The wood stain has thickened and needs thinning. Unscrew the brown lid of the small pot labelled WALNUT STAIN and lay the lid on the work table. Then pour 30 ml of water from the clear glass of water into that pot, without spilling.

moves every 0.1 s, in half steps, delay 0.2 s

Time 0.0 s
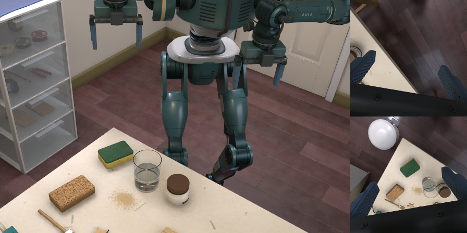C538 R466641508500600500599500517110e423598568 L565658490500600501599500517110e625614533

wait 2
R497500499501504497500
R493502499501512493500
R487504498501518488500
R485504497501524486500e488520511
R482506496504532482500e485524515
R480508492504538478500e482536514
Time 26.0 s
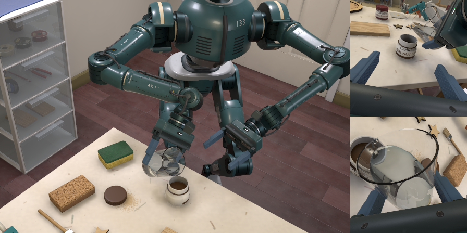C538 R499706453461572442421442480074e453666519 L541704465423525441439500579097e640661537

R499498498504500507500
R499496498508500511500
R500494500509500513500
R498494501508500511500
R498494501510500510500
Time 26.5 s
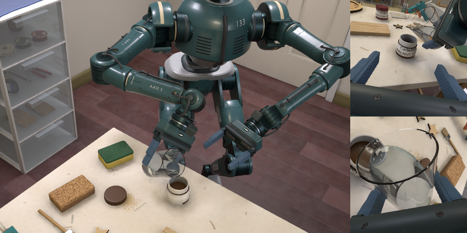C538 R498706452457572445425438478074e455666518 L541704465423526441439500579097e640661537

R499492503510500510500
R501494502506500508500
R502496499503500505500
R500496500e505490497
R500496500501500502500e502484499
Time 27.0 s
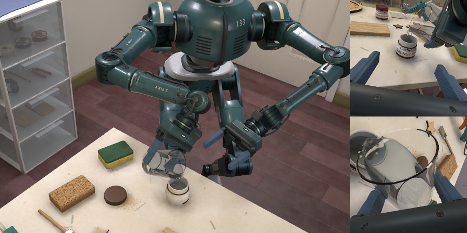C538 R498705452451572451430434473074e459664516 L541704465423525441439500579097e640661537

R501496502501500502500e504484498 Le501500502
R501498502501500502500e504488498
R500496500501500502500e502492499 Le501500502
Re502494499
hold
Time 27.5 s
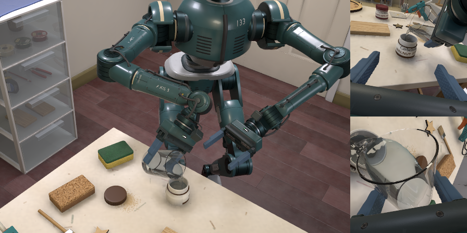C538 R498704452449571452432433472074e460661515 L541704464423525441439500579097e640661537

hold
R501498502
R501498502501500502500
hold
R500498500499500498500
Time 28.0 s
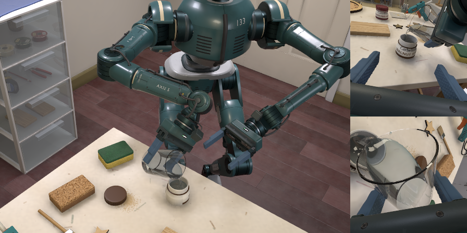C538 R498704453449571452432432472074e460661515 L541704465423526441439500579097e640661537

R502504499489500488500
R502510499481500476500
R498512501476500472500
R496508502477500474500
R499504503482500478500
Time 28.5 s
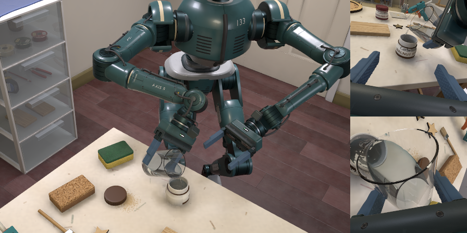C538 R498706452457572446425438478074e457662517 L541704465423525441439500579097e640661537

R501500502487500484500
R498502501486500482500
R498500501483498477500e464522526
R496500500480500475500
R497502499481500476500
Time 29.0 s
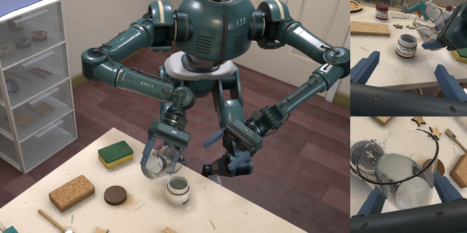C538 R498707453471569434413452487074e447665522 L541704465423525441439500579097e640661537

R497502499481500476500
R496500500480500475500
R493502499480500475500
R492504498478500476500
R489506497478500476500
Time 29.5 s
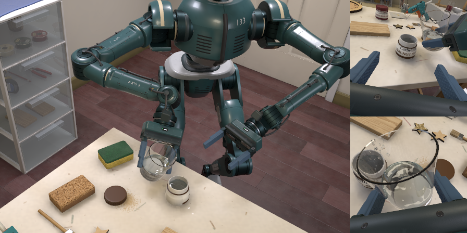C538 R497708453488561422404472494074e438670530 L541704465423525441439500579097e640661537

R486506496481500476500
R486512494481500476500
R486520496481500476500
R490528498487500484500
R496532500494500492500
